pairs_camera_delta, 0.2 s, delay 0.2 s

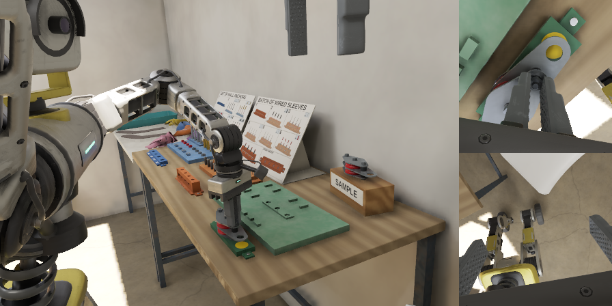R 88 -108 346, 9 96 27, 18 25 -95, 110. L 11 166 886, 9 96 28, -64 27 -72, 12. Base. Camera 1308, -9 -96 -27

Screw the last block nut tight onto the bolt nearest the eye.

L: position x=+0 y=+0 z=+0 rotation rx=+0.0 ry=+0.3 rz=+0.1 grip=+15 | base forward=+0 left=+0 turn_left=+0.0
